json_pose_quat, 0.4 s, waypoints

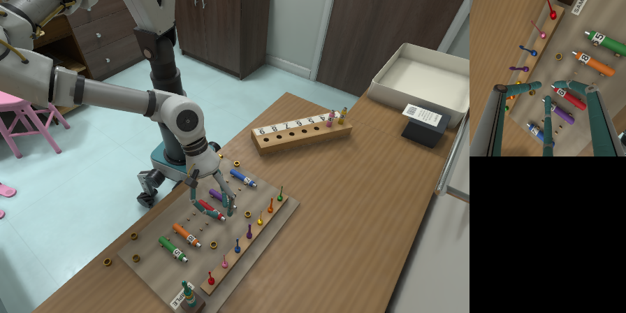R 506 -444 64, 34 -8 -94, -91 19 -35, 31, tips 0 -22 199, 19 11 200, -19 11 200. Base. Camera 724 -790 724, -31 60 -74, 89 45 -1
{"arm": {"position": [0.506, -0.444, 0.064], "rotation": [0.109, -0.618, 0.765, -0.143], "gripper": 0.031, "thumb": [0.000, -0.022, 0.199], "index": [0.019, 0.011, 0.200], "middle": [-0.019, 0.011, 0.200]}, "base": [0.000, 0.000, 0.000]}

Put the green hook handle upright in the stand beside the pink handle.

{"arm": {"position": [0.466, -0.590, 0.051], "rotation": [0.004, -0.631, 0.776, -0.001], "index": [0.020, 0.011, 0.200], "middle": [-0.018, 0.011, 0.200]}}
